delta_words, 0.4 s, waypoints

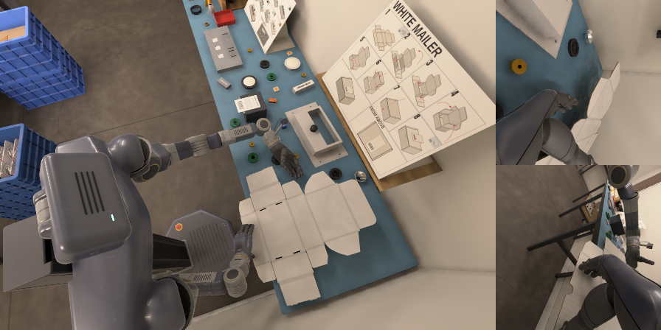R -18 1027 70, 40 90 15, -25 -4 97, 96, tips 15 -13 123, 21 106 124, 4 106 125, -13 107 122, -28 104 102. L 166 917 354, 13 -27 -95, -75 -66 9, 96, tips 15 12 123, 21 -106 124, 4 -106 125, -13 -107 122, -27 -102 104. Base. Camera 1824, -2 93 38, 100 2 0

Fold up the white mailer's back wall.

R right 6 up 7 away 1 tipnear 1t501501500i500499500m501498500 L right 25 up 1 near 68 cw 9t500499500i501500500m500501501r500501500l499498499 B500500500
